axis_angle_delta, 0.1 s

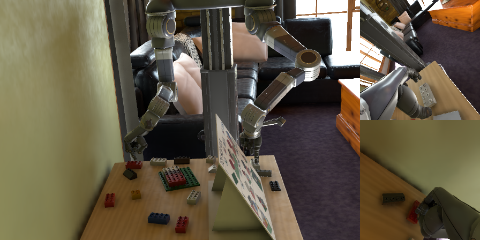R 385 -284 47, 0 0 -100, 9 -100 0, 0, tips 21 44 80, 17 48 124, 6 43 75, -10 40 66, -22 39 60. L 350 194 46, -1 -1 -100, 99 16 -1, 76, tips 15 -1 124, 24 -92 125, 7 -92 125, -10 -40 66, -22 -39 60. Base. Camera 2009 310 777, -92 -22 -32, -21 97 -8

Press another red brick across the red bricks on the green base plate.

right position: -0.4 -1.2 -0.1; rotation: -0.30 0.08 -0.95 1.2; thumb: 0.0 0.0 0.0; index: 0.0 0.0 0.0; middle: 0.0 0.0 0.0; ring: 0.0 0.0 -0.1; little: 0.0 0.0 0.0
left position: 0.0 0.0 0.0; thumb: 0.0 0.0 0.0; index: 0.0 0.0 0.0; middle: 0.0 0.0 0.0; ring: 0.0 0.0 0.0; little: 0.0 0.0 -0.1
base: 0.0 0.0 0.0
